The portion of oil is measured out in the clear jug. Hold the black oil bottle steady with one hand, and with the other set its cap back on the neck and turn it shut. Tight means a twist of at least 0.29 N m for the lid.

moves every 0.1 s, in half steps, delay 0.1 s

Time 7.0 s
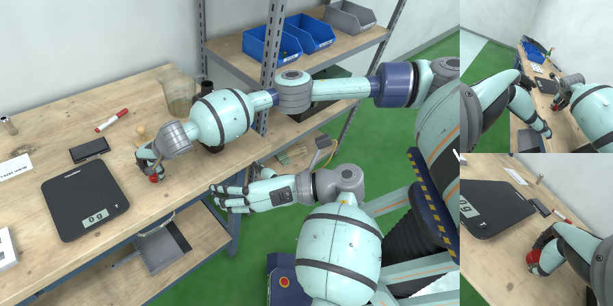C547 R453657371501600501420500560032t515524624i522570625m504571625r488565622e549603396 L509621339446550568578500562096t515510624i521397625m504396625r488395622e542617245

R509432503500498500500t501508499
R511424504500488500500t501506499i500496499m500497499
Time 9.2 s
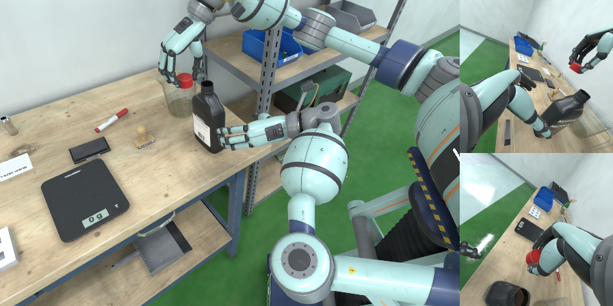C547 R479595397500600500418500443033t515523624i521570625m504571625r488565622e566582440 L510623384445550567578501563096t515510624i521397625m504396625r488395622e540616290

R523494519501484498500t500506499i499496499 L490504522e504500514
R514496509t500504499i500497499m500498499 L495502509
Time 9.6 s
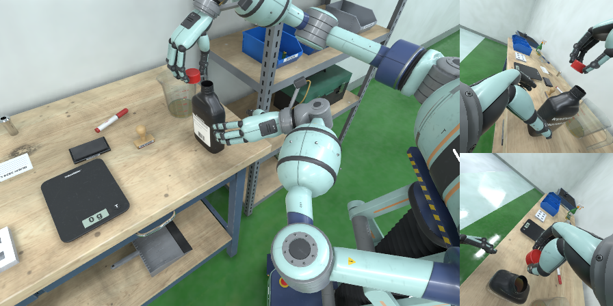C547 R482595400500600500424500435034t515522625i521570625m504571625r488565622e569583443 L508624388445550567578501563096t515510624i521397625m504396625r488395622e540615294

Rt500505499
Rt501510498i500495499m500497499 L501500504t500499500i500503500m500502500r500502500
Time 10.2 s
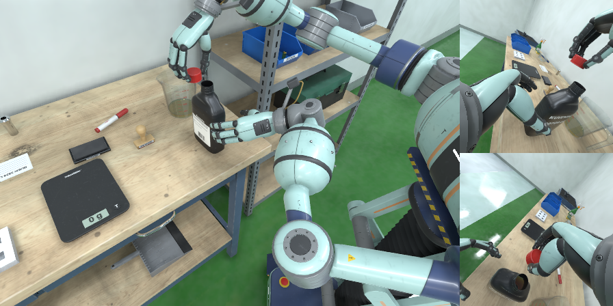C547 R484594401501600500424501435032t515523624i521570625m504571625r488565622e569583443 L504628392446550567578500563087t515505624i521404626m504401625r488400622e541616296

R521502518500492500500t501512498m500495499 L464536549t500495500i500505500m500505500r500505500e516502539
R521502518500492500500t501510498i500494499 L472528537t500494500i500505500m500505500r500505500
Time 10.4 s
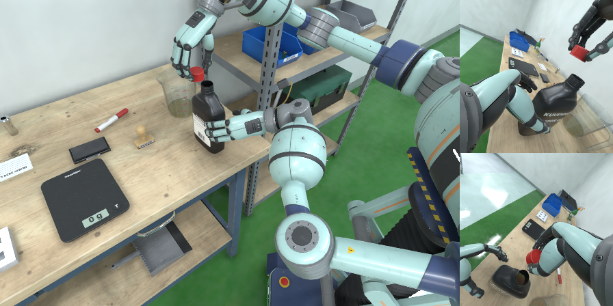C547 R485595403500600500426500433032t515523624i521570625m504571625r488565622e571584445 L499632398446550567578501563082t515502624i521406625m504404625r488403622e543617301

R520502515500494500500t501509498m500496499 L481516525t500494500i500505500m500505500r500505500
R520504515500494500500t501509499i500495499 L488512515t500495500i500505500m500505500r500505500
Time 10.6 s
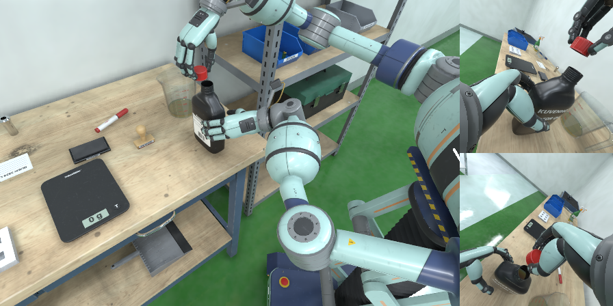C547 R487595405500600500428500431033t515523624i521570625m504571625r488565622e572584446 L496635402445550567578501563075t515498624i521409625m504407625r488406622e545617304

R520504515500494500500t500507499m501497499 L497504508t500495500i500505500m500505500r500505500
R521508513500492500500i500496499 Lt500495500i500505500m500505500r500505500
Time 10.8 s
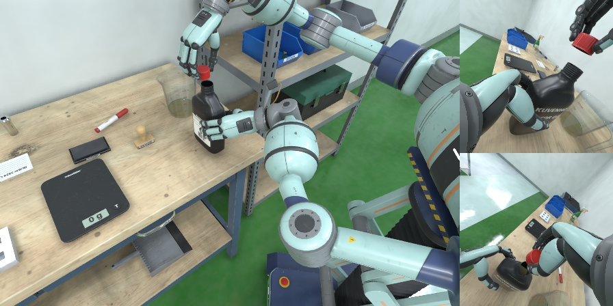C547 R489596407500600500429500429033t515522624i521570625m504571625r488565622e574585448 L495636403446550568578500563069t515495624i521413625m504410625r488409622e545617306

R517510512t500506499 Lt500495500i500501500m500505500r500505500
R512512508498496499500i500497499 Lt500495500i500499500m500505500r500505500
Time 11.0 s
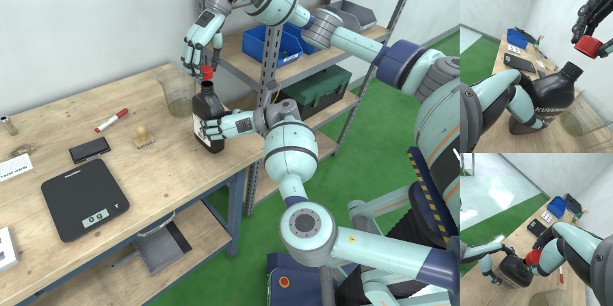C547 R490597408500600500431500427033t515522625i521570625m504571625r488565622e575586449 L495636403445550568578501563064t515492624i521414625m504413625r488413621e546617306

R509510505498496499500t500505499 Lt500495500m500505500r500505500
R506508502500496500500t500506499m500498499 Lt500496500m500499500r500505500
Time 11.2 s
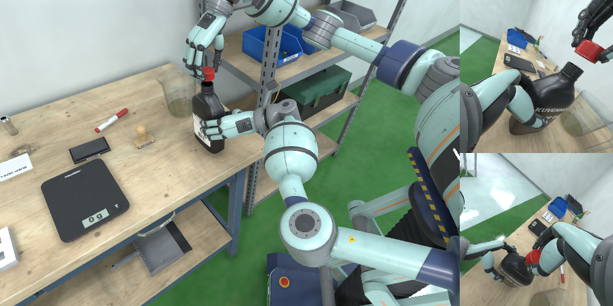C547 R491598409500600500432500426033t515522625i521570625m504571625r488565622e576587450 L495636403445550568578501563061t515489624i521413625m504414625r488416621e546617306

Rt500507499 Lt500496500m500499500r500505500
R504500499t500510498i499495499m500497499 Lt500496500r499500500
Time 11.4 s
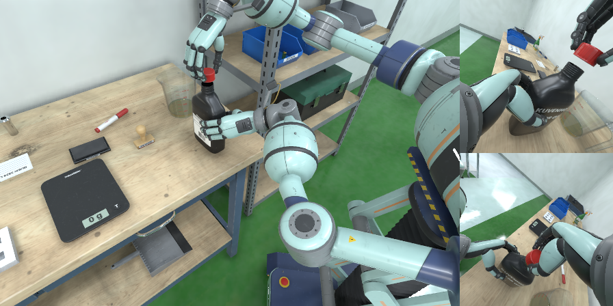C547 R491599409500600500433500426034t515522624i521570625m504571625r488565622e576588450 L495636403445550568578501563058t515487624i521413625m504415625r488418622e546617306

R504500499t501511498i499494499m500496499 Lt500496500r500499500
Rt501512498
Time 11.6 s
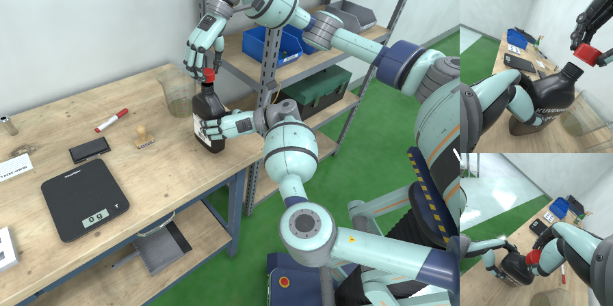C547 R491599409500600500433500426033t515522624i521570625m504571625r488565622e576588450 L495636403446550568578501563057t515485624i521413625m504414625r487418622e546617306

Rt501511498 L502498501t500501500i500501500
Lt501484498i500510500m500506500r500502500
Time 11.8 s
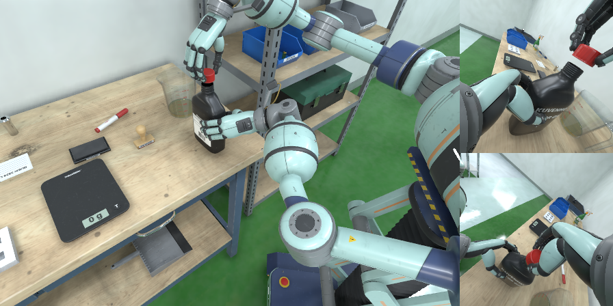C547 R491600409500600500433500426033t515523624i521570625m504571625r488565622e576588450 L495636403446550568578501562056t515484624i521413625m504414625r487416622e546617306

Rt501509498 Lt503467491i499520498m500511498r500505500
Ri500494499 Lt504456483i499527496m500515497r500507499
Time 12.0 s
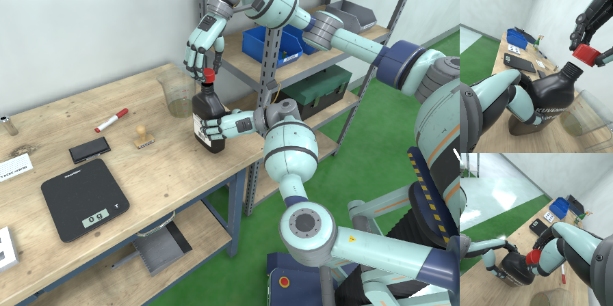C547 R491600409500600500433500426033t515523624i521570625m504571625r488565622e576588450 L495636403446550568578501562052t515482624i521415625m504415625r487417622e546617306

Rt500508498i500495499 Lt504458484r501508499
R503502497 Lt504456483i500528495m500516497
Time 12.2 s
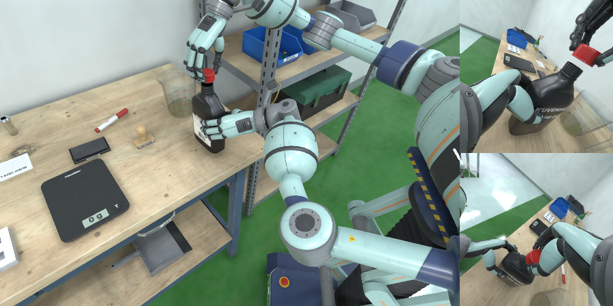C547 R491600409500600500433500426033t515523624i521570625m504571625r488565622e576588450 L495636403446550568578501562050t515481624i521416625m504416625r487417621e546617306

R501506496t500508499
R503512497t501510498i500494499
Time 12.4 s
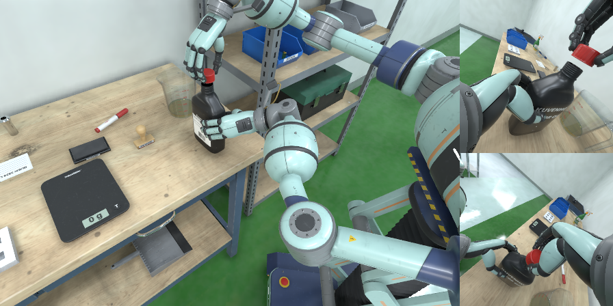C547 R491600409500600500433500426033t515522624i521570625m504571625r488565622e576588450 L495636403446550568578501562050t515481624i521416625m504416625r487418621e546617306

R503512499t501512498i500493499 L503498499t504456482
R504514499
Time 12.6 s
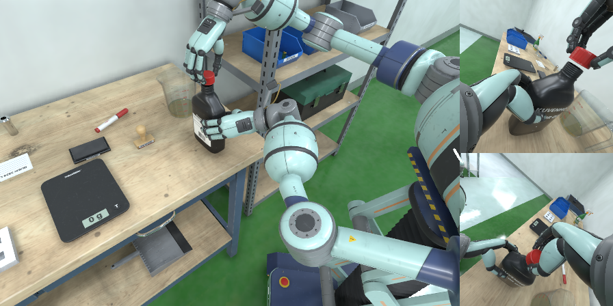C547 R491601409500600500433500426033t515522624i521569625m504571625r488565622e576589450 L495636403446550568578501562050t515481624i521416625m504416625r488418621e546617306

R504514499t501511498i499494499
R504512499t501509498
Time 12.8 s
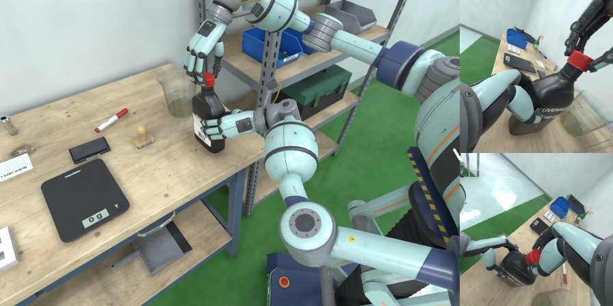C547 R491603409500600500433500426033t515523624i521569625m504571625r488565622e577589451 L495636403446550568578501562050t515481624i521416625m504416625r488418621e546617306

R503508499t500507499i499495499m500497499
R503506499i500496499
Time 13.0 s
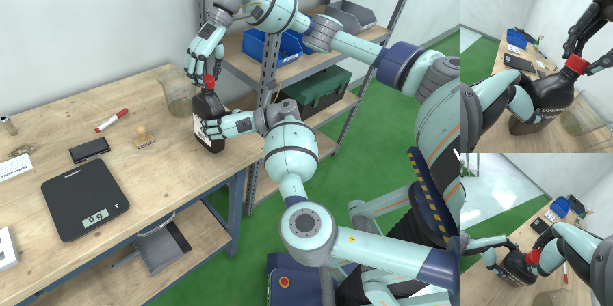C547 R491604409500600500433500426033t515523624i521570625m504571625r488565622e577590451 L495636403446550568578501562050t515481624i521416625m504416625r488418621e546617306

R503506499t500506499
R504506499
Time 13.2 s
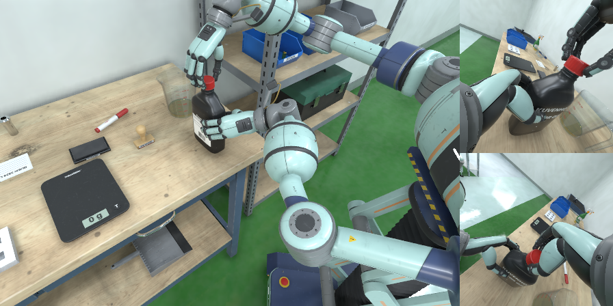C547 R491605409500600500433500426033t515522624i521569625m504571625r488565622e577591451 L495636403446550568578501562050t515481624i521416625m504416625r488418621e546617306

R505504498
R505504498t501507499
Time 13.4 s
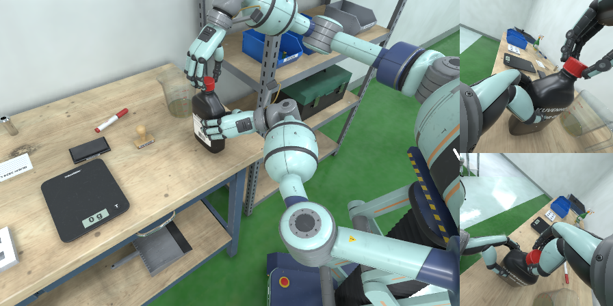C547 R491606409500600500433500426033t515522624i521569625m504571625r488565622e577591451 L495636403446550568578501562050t515481624i521416625m504416625r488418621e546617306

R503504499t501508499
hold
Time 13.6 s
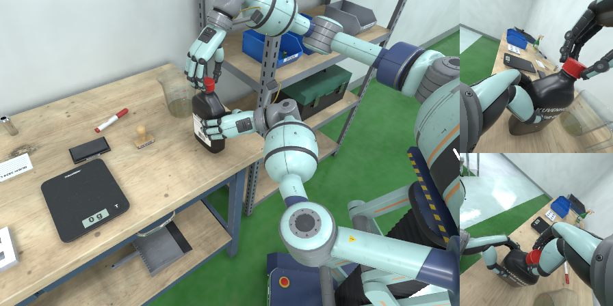C547 R491606409500600500433500426033t515522624i521569625m504571625r488565622e577591451 L495636403446550568578501562050t515481624i521416625m504416625r488418621e546617306

hold
hold
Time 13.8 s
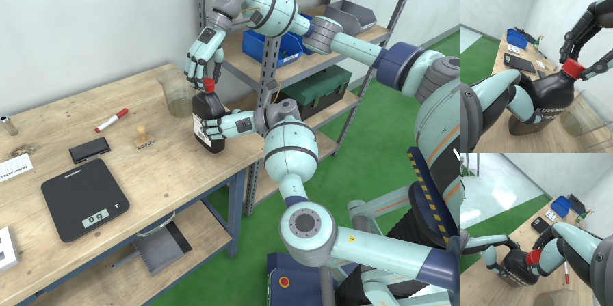C547 R491607409500600500433500426033t515522625i521570625m504571625r488565622e577592451 L495636403446550568578501562050t515481624i521416625m504416625r488418621e546617306

R504500499500536500500t501518496i499490498m500494499
R503500497500574500500t503533489i499482494m501489497
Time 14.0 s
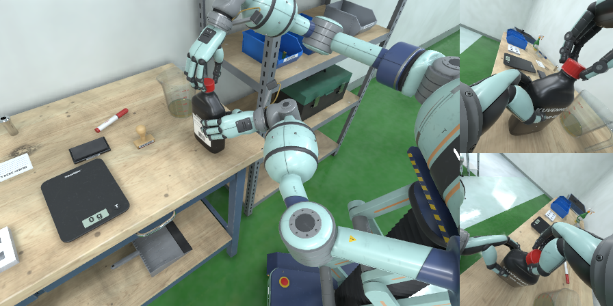C547 R491607409500600500432500427033t515522625i521570625m504571625r488565622e577592451 L495636403446550568578501562050t515481624i521416625m504416625r488418621e546617306

R503498497500592500500t506544480i499474490m501485495
R503498499500594500500
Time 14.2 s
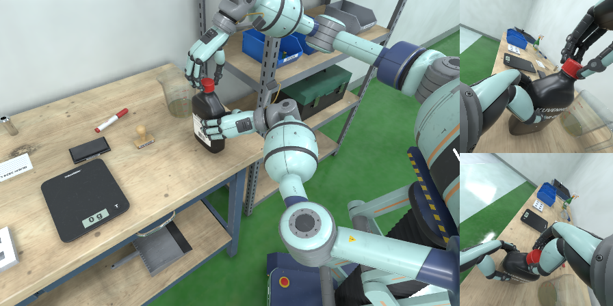C547 R491607409500600500413500452031t514524624i521569625m504571625r488565622e580591453 L495636403446550568578501562050t515481624i521416625m504416625r488418621e546617306

R501498498502596501500t507543480i499473490m500483494r500498500
R501498498502602501500t506541481i498474490
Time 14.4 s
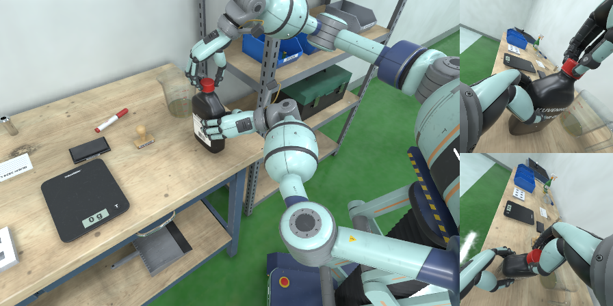C547 R491607409501600500401501484030t515526624i522569625m504572625r488565622e581590454 L495636403446550568578501562050t515481624i521416625m504416625r488418621e546617306

R501498498500606500500t505539483i498475491
R500498500500608500500t504535486i498477492m501484495
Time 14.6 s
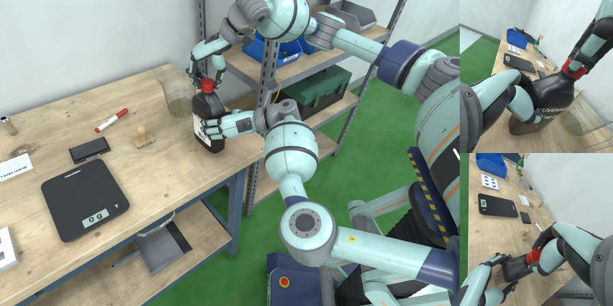C547 R491607409500600500402500520029t516526624i521569625m503571625r488564622e578589452 L495636403446550568578501562050t515481624i521416625m504416625r488418621e546617306

R500498500502608501500t503532488i499480494m502486496
R503498499502608501500t503529490i498481494e437458425
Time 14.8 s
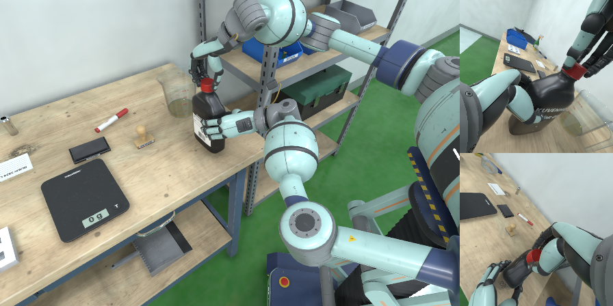C547 R490607409500600500417500556030t516525624i522569625m503571625r488563622e573587448 L495636404446550568578501562050t515481624i521416625m504416625r488418621e546617306

R503498499500604500500t502527491i498482495m501487496e446430424
R504498501500600500500t502525492i498482495m501487496e455414421
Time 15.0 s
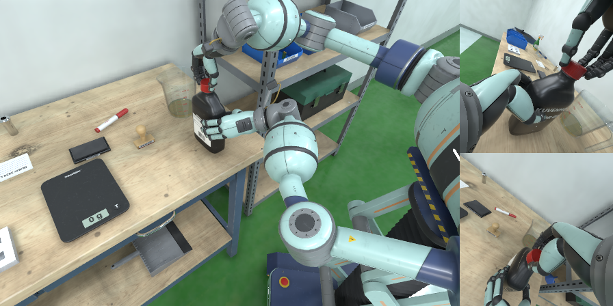C547 R490607409500600500444500583030t516525624i522569625m504572626r488563622e567584441 L495636403446550568578501562050t515481624i521416625m504416625r488418621e546617306

R504498501500596500500t501521494i499485496m500489497e461406410
R506498502501600498500t501523493i499483495e463408392
